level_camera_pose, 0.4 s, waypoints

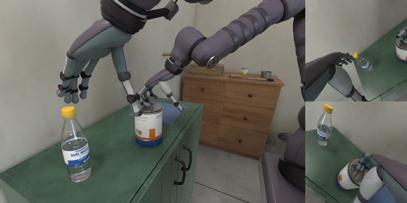R 21 227 542, 6 100 -2, -92 6 39, 109, tips 12 -42 127, 22 80 119, 4 85 124, -13 78 121, -31 68 103. L -82 112 295, 0 100 0, 88 0 -47, 114, tips 15 19 139, 22 -128 134, 4 -131 139, -14 -129 132, -32 -120 113. Camera 373, 0 34 94, 100 0 0
R505557385506600498408506539109t500500500i500500500m500500500r500500500l500500500 L480528324500600500588500453114t500500500i500500500m500500500r500500500l500500500

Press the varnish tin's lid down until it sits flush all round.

R506562385507600497408508539110m500502504l500500501 Lt500501500m500499500r499500500l500499499
